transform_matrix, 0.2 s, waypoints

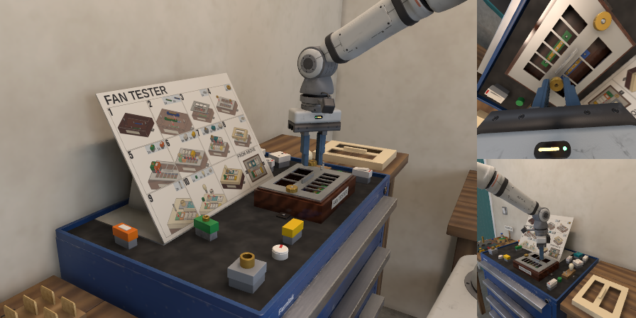R 501 -27 84, 0 1 -100, 64 77 0, 24. Camera 48 828 389, 59 -75 -30, -78 -62 1
matrix: -0.771 0.637 -0.003 0.501 0.637 0.771 0.006 -0.027 0.006 0.002 -1.000 0.084; gripper: 0.024

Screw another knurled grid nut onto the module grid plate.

matrix: -0.902 0.432 -0.006 0.498 0.432 0.902 -0.004 -0.065 0.003 -0.006 -1.000 0.084; gripper: 0.014
